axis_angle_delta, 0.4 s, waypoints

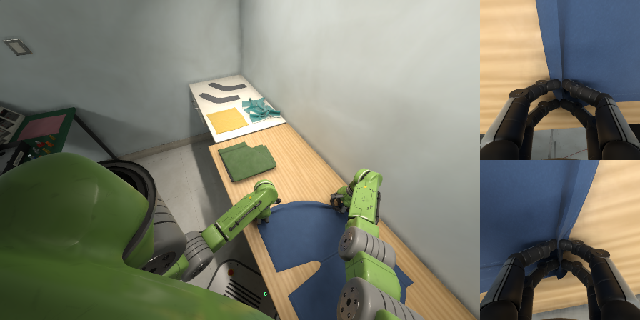R 616 -262 814, 0 0 -100, 82 57 0, 0, tips 18 -9 144, 18 5 142, -18 7 143, -18 -9 144. L 387 75 815, 0 0 -100, -73 -68 0, 0, tips 18 10 144, 18 -6 142, -18 -7 143, -18 8 144. Base. Camera 100 34 1604, 56 28 -78, 45 -89 0

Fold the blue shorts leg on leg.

right position: -0.6 -0.6 1.9; rotation: 0.60 -0.50 0.63 1.3; thumb: 0.0 1.9 -1.1; index: 0.0 -2.5 -1.5; middle: 0.0 -2.8 -1.6; ring: 0.0 2.8 -1.7
left position: -0.9 -1.0 2.8; rotation: 0.91 -0.41 0.00 1.5; gripper: 0.0; thumb: 0.0 -2.0 -1.1; index: 0.0 2.6 -1.5; middle: 0.0 2.8 -1.6; ring: 0.0 -2.7 -1.6
base: 0.0 0.0 0.0
